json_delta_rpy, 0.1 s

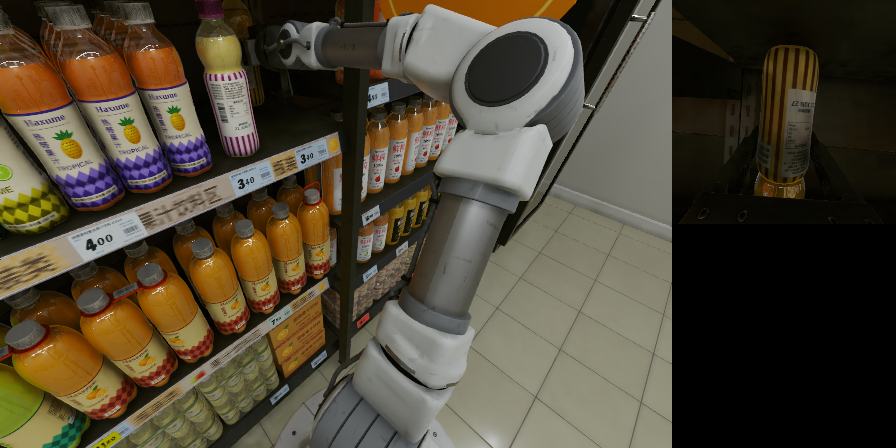R 650 -240 1214, 99 -2 -17, 2 100 0, 62. Camera -17 83 1340, 56 -51 -65, -67 -74 0

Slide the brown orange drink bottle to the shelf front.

{"arm": {"position": {"x": -21.7, "y": 0.7, "z": 0.3}, "rotation": {"roll": -0.2, "pitch": 0.1, "yaw": 0.3}, "grip": 0.65}}
